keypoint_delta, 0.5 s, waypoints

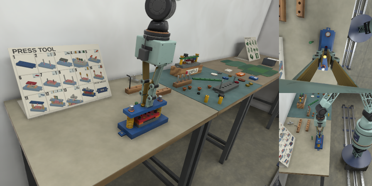R 65 323 638, -1 100 1, 66 1 -75, 13. Base. Camera 1292, 4 42 91, 99 -10 0

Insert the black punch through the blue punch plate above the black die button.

R500499500490501512510501489 B500500500
